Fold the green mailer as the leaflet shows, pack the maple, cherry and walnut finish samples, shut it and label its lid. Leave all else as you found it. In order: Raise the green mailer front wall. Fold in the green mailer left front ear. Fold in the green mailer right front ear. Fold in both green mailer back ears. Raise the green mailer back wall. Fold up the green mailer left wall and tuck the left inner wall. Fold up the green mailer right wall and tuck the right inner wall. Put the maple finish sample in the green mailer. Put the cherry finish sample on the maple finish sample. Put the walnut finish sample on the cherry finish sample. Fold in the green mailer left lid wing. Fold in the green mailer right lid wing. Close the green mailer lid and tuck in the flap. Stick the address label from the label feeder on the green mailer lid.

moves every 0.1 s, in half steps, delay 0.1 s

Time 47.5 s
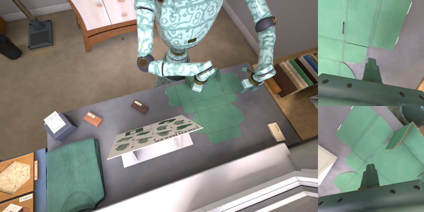C568 R554695350500600500539500592000e485648368 L636708358500600500597500525000e650643429

R467522451498560499500
R463528461498558499500
R461530466498558499500
R458532470500558500500
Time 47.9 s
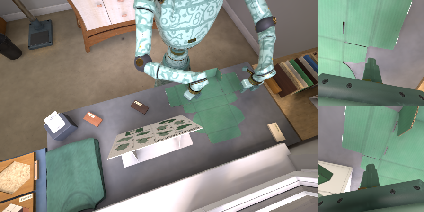C568 R547701340500600500575500566000e481648369 L636708358500600500597500525000e650643429

R457534471500556500500
R465528474498550499500
R471522481498538499500
R485512490500520500500
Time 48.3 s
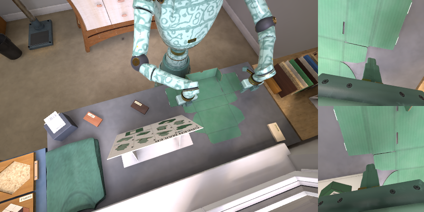C568 R539708334500600500595500530000e477650370 L636708358500600500597500525000e650643429

R496502499500506500500
hold
hold
hold
hold
